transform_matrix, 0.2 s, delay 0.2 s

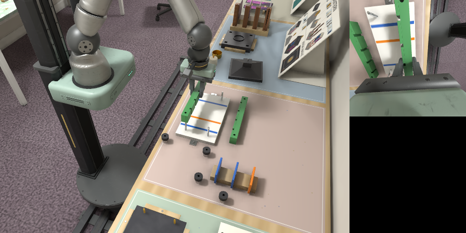R 465 7 90, 0 0 -100, -100 2 0, 23. Camera 661 -758 754, -25 66 -71, 94 33 -2
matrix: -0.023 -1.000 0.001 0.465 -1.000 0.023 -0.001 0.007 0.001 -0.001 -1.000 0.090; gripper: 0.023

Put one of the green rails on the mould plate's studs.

matrix: -0.022 -1.000 0.000 0.465 -1.000 0.022 -0.002 0.007 0.002 0.000 -1.000 0.087; gripper: 0.000
